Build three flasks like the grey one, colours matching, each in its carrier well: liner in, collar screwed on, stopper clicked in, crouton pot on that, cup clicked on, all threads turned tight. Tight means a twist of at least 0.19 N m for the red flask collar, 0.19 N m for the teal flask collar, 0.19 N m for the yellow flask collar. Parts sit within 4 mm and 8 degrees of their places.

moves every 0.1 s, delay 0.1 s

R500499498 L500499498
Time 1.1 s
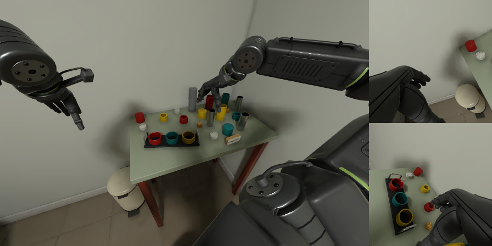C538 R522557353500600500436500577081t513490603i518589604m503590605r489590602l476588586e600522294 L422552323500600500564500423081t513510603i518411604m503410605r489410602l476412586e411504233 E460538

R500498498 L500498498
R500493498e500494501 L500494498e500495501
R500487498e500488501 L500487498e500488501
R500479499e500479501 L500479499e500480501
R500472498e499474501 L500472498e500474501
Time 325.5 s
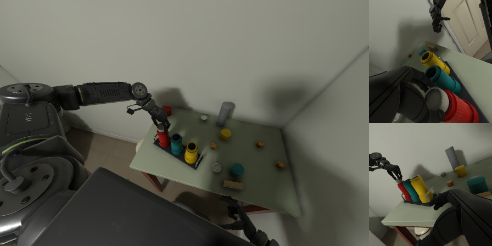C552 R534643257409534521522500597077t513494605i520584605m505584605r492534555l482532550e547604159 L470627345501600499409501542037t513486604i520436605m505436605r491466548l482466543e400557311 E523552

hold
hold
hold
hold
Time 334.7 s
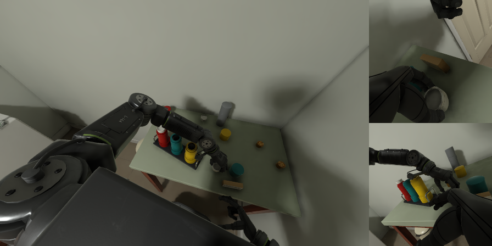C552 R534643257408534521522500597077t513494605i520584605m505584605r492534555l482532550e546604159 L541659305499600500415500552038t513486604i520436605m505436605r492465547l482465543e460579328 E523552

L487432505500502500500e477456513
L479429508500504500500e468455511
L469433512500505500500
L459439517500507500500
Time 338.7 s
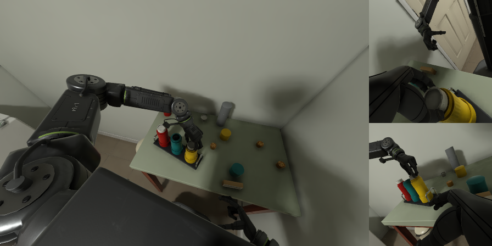C552 R534643257409534521522500597077t513494605i520584605m505584605r492534555l482532550e547604160 L509629320499600499427500569036t512486604i521437605m504437605r491464547l482464542e426561328 E523552

L500494499
hold
hold
hold
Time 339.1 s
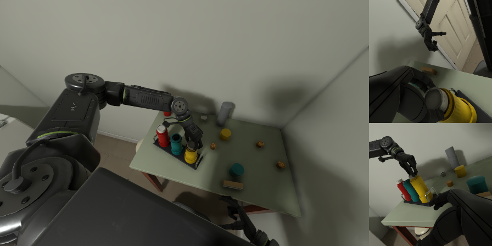C552 R534643257409534521522500597077t513494605i520584605m505584605r492534555l482532550e547604159 L509628320499600499427500569036t512486604i521437605m504437605r491464547l482464542e426560328 E523552

hold
L500502499
L500504499t503468490i498516496m500516495
Lt501488498i499506499m500506499
Lt500501500i500499500m500499500
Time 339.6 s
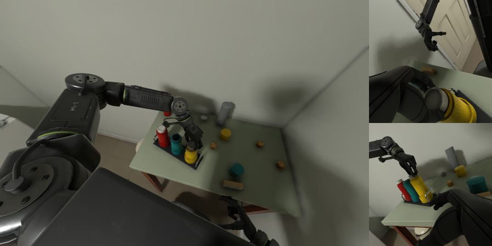C552 R534643257409534521522500597077t513494605i520584605m505584605r492534555l482532550e547604159 L509628320499600499427500569036t512486604i521437605m504437605r491464547l482464542e426560328 E523552

Lt500501500i500499500m500499500
Lt500501500i500498500m500498500
Lt500501500i500498500m500498500
Lt500505500i500495500m500495500r500501501l500501501
Lt500510500i500490500m500490500l501503502
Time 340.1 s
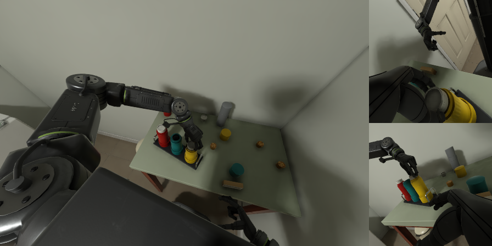C552 R534643257409534521522500597077t513494605i520584605m505584605r492534555l482532550e547604159 L509629320499600499427500569042t512489604i521434605m505434605r491464547l482464542e426560328 E523552

Lt500508500i499492500r500502505l500501503
Lt500504500m501496500r500501504l501502504
Ll500501505
L500498499t500499500r500500502
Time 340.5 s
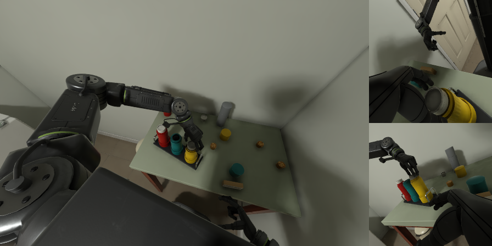C552 R534643257409534521522500597077t513494605i520584605m505584605r492534555l482532550e547604159 L509629320499600499427500569059t512497605i520425605m505425605r491466551l482467545e426560328 E523552

L502491499
L507484501r500500502
L520480506501501499500l501500501
L532481511r500500502
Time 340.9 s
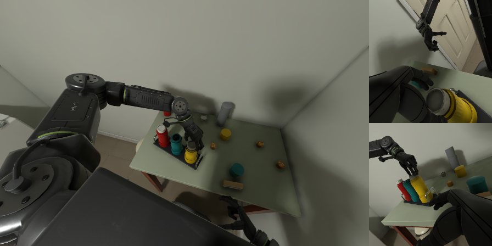C552 R534643257409534521522500597077t513494605i520584605m505584605r492534555l482532550e547604159 L509627320499600499427500568058t512496605i520425605m506425605r491466553l482468549e426560328 E523552

L539491513
L539503513
L530514509r500500501
L518520505e520509503
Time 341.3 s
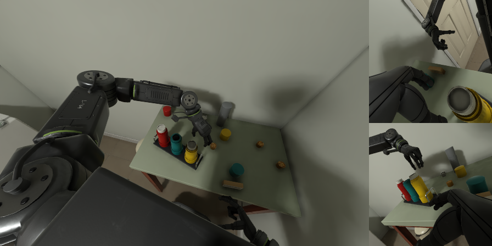C552 R534643257409534521523500597077t513494605i520584605m505584605r492534555l482532550e547604159 L519624324499600499428500569058t512496605i520425605m506426605r492466555l482468550e435559331 E523552

L508516502
hold
hold
L500501499
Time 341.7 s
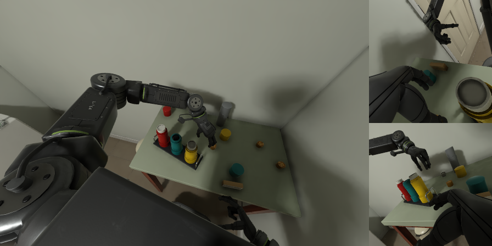C552 R534643257409534521522500597077t513494605i520584605m505584605r492534555l482532550e547604159 L524629326499600499428500569058t512496605i520425605m506426605r492466555l482468550e440562331 E523552

hold
hold
B500499499
B502494490
B505485474
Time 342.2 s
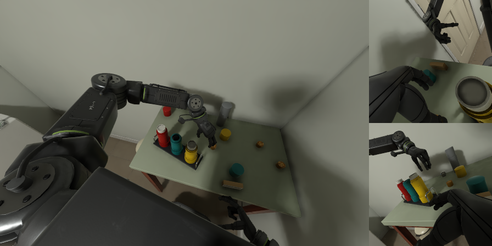C552 R534643257409534521522500597077t513494605i520584605m505584605r492534555l482532550e547604159 L524629326500600500428500569058t512496605i520425605m506426605r492466555l482468550e440562331 E523552

B508474456
B509465442
B510460434
B511460433
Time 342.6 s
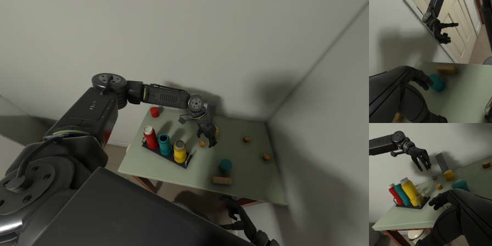C552 R535643256409535521523500597077t513494605i520584605m505584605r492534555l482532550e549604159 L525629325500600500428500569058t512496605i520425605m506426605r492466555l482468550e443562331 E523552

B510464440
B508471451
B505481468
B502492486
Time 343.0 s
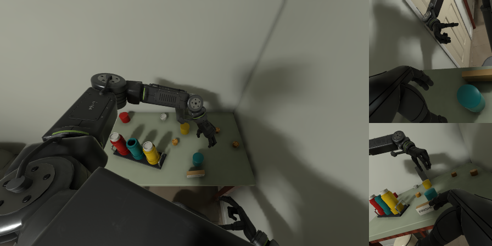C552 R533644256408534521522500597077t513494605i520584605m505584605r492534555l482532550e545604159 L523629326499600500428500569058t512496605i520425605m506426605r492466555l482468550e438562331 E523552

hold
hold
hold
hold
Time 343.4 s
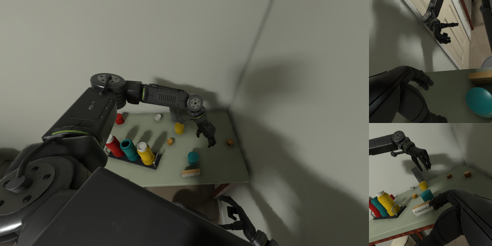C552 R534643257409535521522500597077t513494605i520584605m505584605r492534555l482532550e547604159 L524629326500600500428500569058t512496605i520425605m506426605r492466555l482468550e440562331 E523552

hold
hold
hold
hold
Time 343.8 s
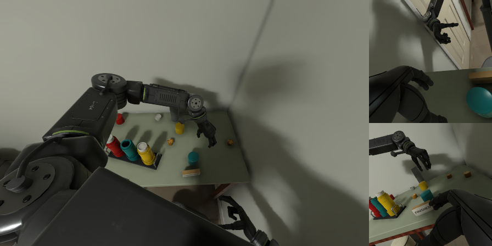C552 R534644257408534521522500597077t513494605i520584605m505584605r492534555l482532550e546604159 L524629326500600500428500569058t512496605i520425605m506426605r492466555l482468550e440562331 E523552

hold
hold
hold
L504501500500496500500
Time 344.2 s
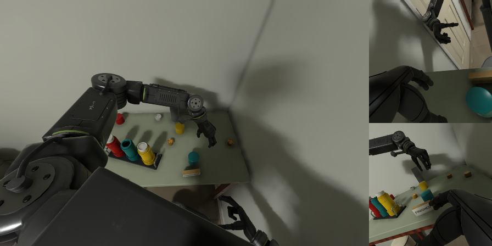C552 R534643257409534521522500597077t513494605i520584605m505584605r492534555l482532550e547604159 L524629326500600500428500569058t512496605i520425605m506426605r492466555l482468550e441562331 E523552

L507503502500491500500
L513506504500485500500
L518509506500480500500
L521511507500476500500
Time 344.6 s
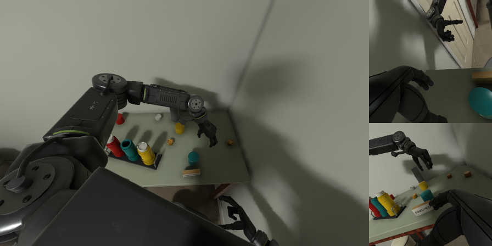C552 R534643257409534521522500597077t513494605i520584605m505584605r492534555l482532550e547604159 L525630326500600500425500566058t512496605i520425605m506426605r492466555l482468550e441562332 E523552

L523512508500474500500t501497500i500503500m500503500
L524512508501473499500t501495500m500502500e517493503
L524511508501473499500t501482499i500509500m500509499r500500498l500499499e518491503
L524511508501473499500t500499500i500501500m500501500r500501500l500499500e521489503
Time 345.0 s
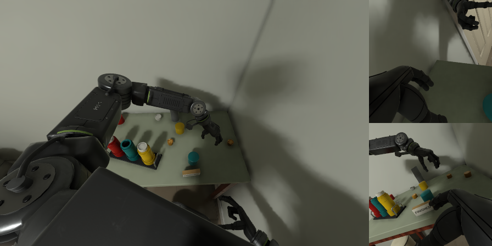C552 R534643257409534521522500597077t513494605i520584605m505584605r492534555l482532550e547604159 L532634329499600499409500542054t513494605i520427605m505427605r492466555l482468550e445563332 E523552

L523511508500473499500t500502500i500501500m500501500r500500501e525488503
L523511508500473499500i500498500m500498500r500500501l500500501e527489502
L523511508500473500500m500499500e528493501
L524511508501473500500t500501500e524503499
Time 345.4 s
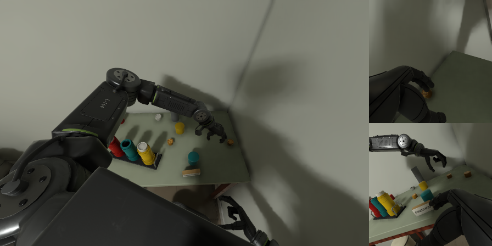C552 R534643257409534521522500597077t513494605i520584605m505584605r492534555l482532550e547604159 L539637331500600499402500519048t513490605i520430605m506430605r492466555l482467550e452559333 E523552

L524512508501472500500e519515497
L524511508501472499500e518522496
L524511509501472499500e516528494
L524512509500472499500e518529493
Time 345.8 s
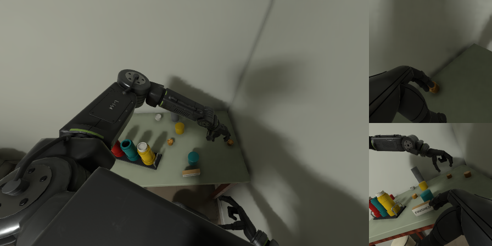C552 R534644257408534521522500597077t513494605i520584605m505584605r492534555l482532550e546604159 L547641334499600500401499487050t513492605i520430605m506429605r492466555l482467550e458561332 E523552

L524512509500472499500
L524512509500472499500
L523512509501472500500
L523511509501472500500
